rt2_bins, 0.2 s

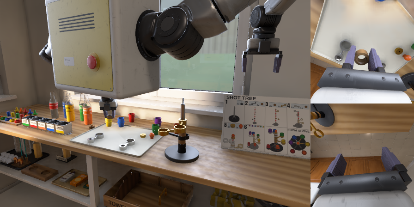R 398 -364 1238, 0 0 -100, 34 -94 0, 94. L 371 416 936, 21 15 -97, 58 -82 0, 35. Base. Camera -432 -508 1294, 78 58 -23, 59 -81 0

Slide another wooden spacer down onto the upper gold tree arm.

0 128 128 128 128 128 128 0 137 88 145 129 128 74 166 128 128 128
